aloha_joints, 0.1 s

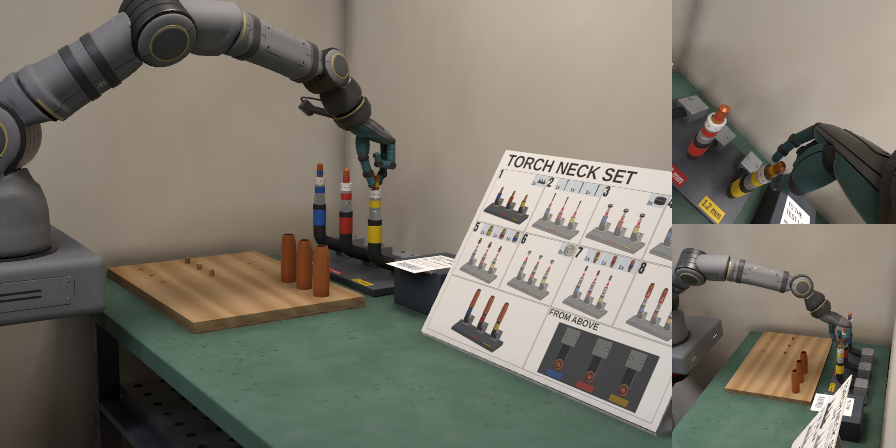R joints 27 51 45 69 130 -36 -155, 676 4 195, 4 2 -100, 100 1 4, 5, tips 6 28 105, 21 52 105, 6 38 58. Torso joints 570. Base. Camera -169 -1265 396, 51 84 -18, 86 -52 1
[0.478, 0.884, 0.782, 1.200, 2.273, -0.632, -2.708, 0.06, 0.006, 0.028, 0.105, 0.021, 0.052, 0.105, 0.006, 0.038, 0.058, 0.570, 0.000, 0.000, 0.000]

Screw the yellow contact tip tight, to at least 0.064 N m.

[0.478, 0.884, 0.782, 1.200, 2.273, -0.632, -2.708, 0.00, 0.007, 0.036, 0.104, 0.021, 0.044, 0.104, 0.005, 0.038, 0.058, 0.570, 0.000, 0.000, 0.000]
